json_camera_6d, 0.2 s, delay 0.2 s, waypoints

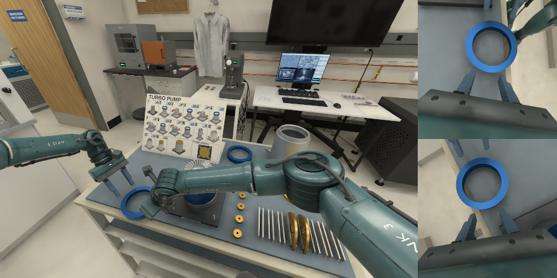R -182 232 536, -41 59 70, 51 -48 71, 50. L -320 185 601, 40 87 30, -52 49 -71, 50. Base. Head 11 34. Camera 548, 0 -82 -57
{"right": {"position": [-0.182, 0.232, 0.536], "rotation": [-0.754, -0.648, 0.106, 0.515, -0.483, 0.709], "gripper": 0.050}, "left": {"position": [-0.320, 0.185, 0.601], "rotation": [0.757, -0.126, -0.641, -0.516, 0.485, -0.705], "gripper": 0.050}, "base": [0.000, 0.000, 0.000], "head": [0.200, 0.601]}

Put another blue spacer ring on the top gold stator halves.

{"right": {"position": [-0.182, 0.232, 0.536], "rotation": [-0.745, -0.658, 0.108, 0.521, -0.475, 0.709], "gripper": 0.050}, "left": {"position": [-0.321, 0.185, 0.602], "rotation": [0.758, -0.123, -0.640, -0.516, 0.487, -0.705], "gripper": 0.050}, "base": [0.000, 0.000, -0.001], "head": [0.200, 0.601]}
